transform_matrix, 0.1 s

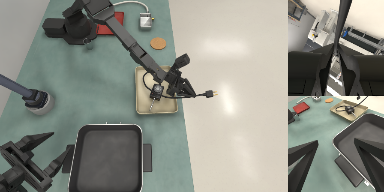R 215 -197 190, 42 74 -53, 83 -55 -12, 66. L 650 34 102, 87 -38 -31, 23 88 -42, 6. Camera 460 -278 664, -1 46 -89, 100 5 1
right matrix: 0.376 0.826 0.421 0.215 0.386 -0.552 0.739 -0.197 0.842 -0.115 -0.526 0.190; gripper: 0.066
left matrix: -0.434 0.230 0.871 0.650 -0.294 0.878 -0.378 0.034 -0.852 -0.420 -0.313 0.102; gripper: 0.006

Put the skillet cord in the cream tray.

right matrix: 0.377 0.826 0.420 0.215 0.385 -0.552 0.740 -0.197 0.843 -0.117 -0.526 0.190
left matrix: -0.476 0.182 0.860 0.625 -0.283 0.895 -0.345 0.031 -0.833 -0.408 -0.375 0.089; gripper: 0.002
